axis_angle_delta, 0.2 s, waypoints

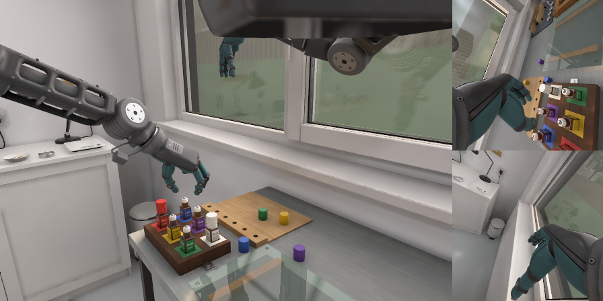R 672 -45 421, 0 0 -100, 100 1 0, 96, tips 15 -12 123, 21 106 124, 4 106 125, -13 107 122. L 342 162 157, 40 -12 -91, 29 96 1, 38, tips 15 -20 124, 24 -73 125, 6 -73 125, -10 -41 66. Camera -325 234 432, 93 -25 -27, -26 -96 -3

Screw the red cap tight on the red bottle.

right position: 0.0 0.0 0.0
left position: 0.4 0.4 0.0; rotation: -0.01 -0.03 1.00 12.9; gripper: 3.9; thumb: 0.1 0.0 0.0; index: 0.0 0.0 0.0; middle: 0.0 -0.1 0.0; ring: 0.0 0.0 -0.1
